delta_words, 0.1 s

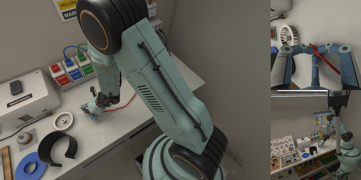R -256 678 280, -61 79 0, 79 61 0, 13, tips 0 -13 131, 14 6 132, -14 6 132. Base. Head -32 58. Camera 695, 0 85 53, 100 0 0

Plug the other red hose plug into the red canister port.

R up 14 away 1 close 13t500503499i489496493m511496493 B500500500
